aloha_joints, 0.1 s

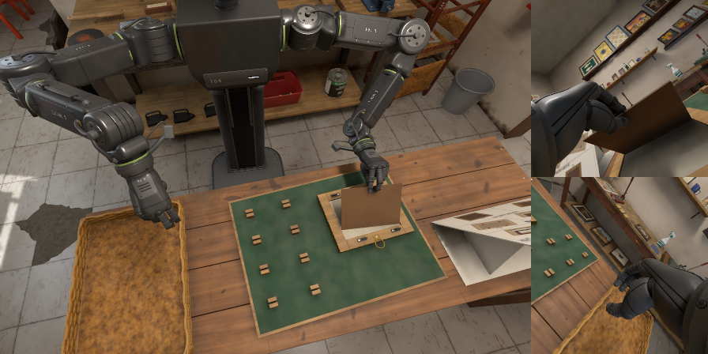R joints 109 51 -95 105 81 -67 40, 556 -172 285, 0 0 -100, 95 30 0, 30, tips 13 18 104, 20 61 105, 5 60 105, -8 33 56, -17 33 50. L joints 71 85 -116 122 -57 -58 137, 493 352 120, 81 -2 -59, -59 -6 -81, 0, tips 12 -33 104, 20 -42 105, 4 -43 105, -9 -36 47, -18 -35 43. Torso joints 736. Base. Camera 795 1 808, -49 6 -87, 14 99 -1
[1.248, 1.475, -2.026, 2.133, -0.993, -1.016, 2.393, 0.00, 0.012, -0.033, 0.104, 0.020, -0.042, 0.105, 0.004, -0.043, 0.105, -0.009, -0.036, 0.047, -0.018, -0.035, 0.043, 1.899, 0.898, -1.654, 1.841, 1.411, -1.170, 0.706, 0.37, 0.013, 0.018, 0.104, 0.020, 0.061, 0.105, 0.005, 0.060, 0.105, -0.008, 0.033, 0.056, -0.017, 0.033, 0.050, 0.736, 0.000, 0.000, 0.000]

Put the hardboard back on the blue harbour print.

[1.263, 1.359, -2.036, 2.142, -0.809, -1.203, 2.259, 0.00, 0.018, -0.065, 0.085, 0.013, -0.022, 0.094, 0.003, -0.029, 0.095, -0.009, -0.037, 0.047, -0.018, -0.035, 0.043, 1.895, 0.900, -1.656, 1.845, 1.406, -1.165, 0.709, 0.36, 0.013, 0.018, 0.104, 0.020, 0.061, 0.105, 0.006, 0.060, 0.105, -0.008, 0.033, 0.056, -0.017, 0.033, 0.050, 0.738, 0.000, 0.000, 0.000]
